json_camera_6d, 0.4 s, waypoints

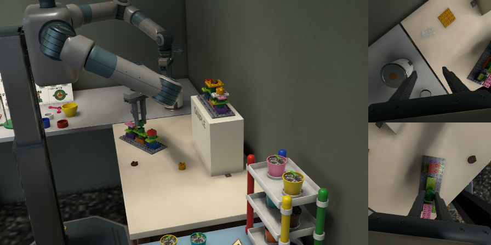R -207 -1 1991, 5 91 40, -72 31 -61, 30. L -86 -188 2225, 5 91 41, -22 41 -89, 80. Base. Camera 911, -5 -91 -41
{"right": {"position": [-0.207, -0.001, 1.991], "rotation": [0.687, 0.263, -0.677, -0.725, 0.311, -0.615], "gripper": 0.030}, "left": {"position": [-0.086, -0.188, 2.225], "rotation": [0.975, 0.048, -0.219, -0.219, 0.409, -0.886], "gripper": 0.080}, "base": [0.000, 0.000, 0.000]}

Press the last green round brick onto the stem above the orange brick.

{"right": {"position": [-0.206, 0.002, 1.989], "rotation": [0.687, 0.263, -0.677, -0.725, 0.311, -0.615], "gripper": 0.000}, "left": {"position": [-0.086, -0.188, 2.225], "rotation": [0.975, 0.048, -0.219, -0.219, 0.410, -0.886], "gripper": 0.080}, "base": [0.000, 0.000, 0.000]}
